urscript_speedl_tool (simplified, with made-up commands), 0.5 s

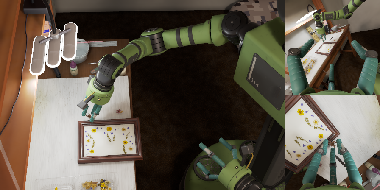R -151 1279 940, -33 94 -13, -94 -32 6, 27. L 218 1160 731, -62 7 78, 79 -1 62, 102. Camera 1346, 2 78 63, 100 -2 0

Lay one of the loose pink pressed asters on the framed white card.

right: speedl(in_tool([0.134, -0.140, 0.000, 0.48, -0.20, 0.00]), a=5)
right: rq_move(196)
left: speedl(in_tool([0.000, 0.000, 0.000, 0.00, 0.00, 0.00]), a=5)
left: rq_move(0)
